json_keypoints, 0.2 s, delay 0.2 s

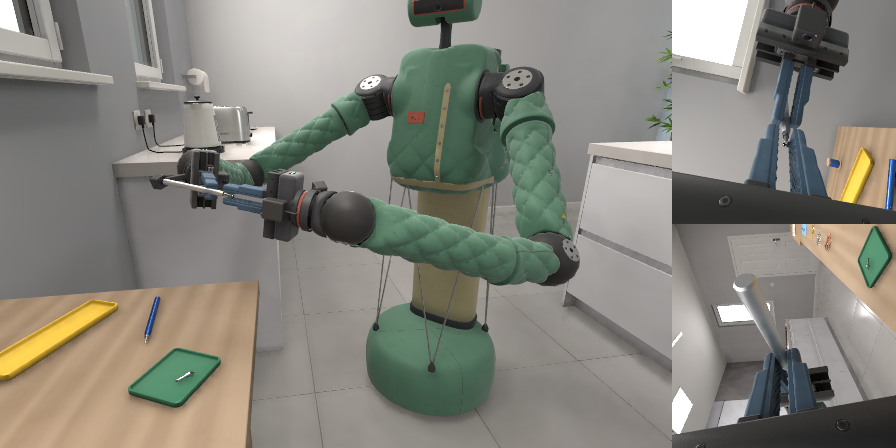R 950 -66 194, 49 87 -3, 13 -10 -99, 9. L 942 -20 191, 35 -93 13, 9 -11 -99, 12. Camera 1354 505 348, -77 -56 -31, -59 81 -1
{"right": {"points": [892.0, -170.9, 197.7, 948.6, -64.7, 208.7, 952.4, -67.6, 180.3]}, "left": {"points": [899.8, 90.8, 175.0, 943.5, -22.1, 175.0, 940.5, -18.7, 206.5]}}

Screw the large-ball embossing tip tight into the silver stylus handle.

{"right": {"points": [891.8, -170.5, 198.3, 949.0, -64.8, 204.9, 951.6, -66.8, 185.2]}, "left": {"points": [900.4, 91.7, 174.3, 936.2, -24.0, 176.2, 947.8, -15.5, 204.7]}}
